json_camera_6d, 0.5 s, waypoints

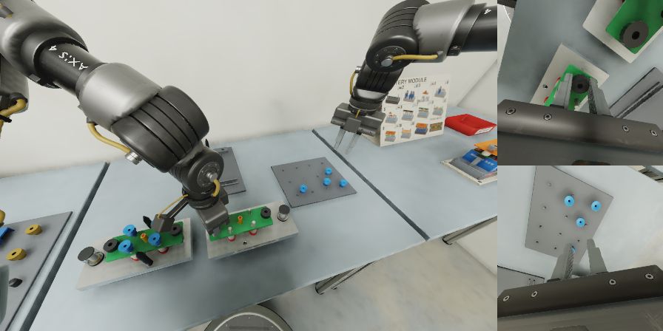R 290 -56 511, 0 73 68, 77 44 -47, 24. L -89 150 412, 0 73 68, -58 -56 59, 26. Base. Head 1 43. Camera 1351, 0 -73 -68
{"right": {"position": [0.290, -0.056, 0.511], "rotation": [0.642, -0.525, 0.559, 0.766, 0.438, -0.470], "gripper": 0.024}, "left": {"position": [-0.089, 0.150, 0.412], "rotation": [-0.811, 0.399, -0.427, -0.585, -0.557, 0.590], "gripper": 0.026}, "base": [0.000, 0.000, 0.000], "head": [0.020, 0.751]}

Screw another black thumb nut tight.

{"right": {"position": [0.290, -0.056, 0.511], "rotation": [0.642, -0.525, 0.559, 0.766, 0.438, -0.470], "gripper": 0.024}, "left": {"position": [-0.090, 0.150, 0.412], "rotation": [-0.912, 0.280, -0.300, -0.410, -0.625, 0.664], "gripper": 0.000}, "base": [0.000, 0.000, 0.000], "head": [0.017, 0.750]}
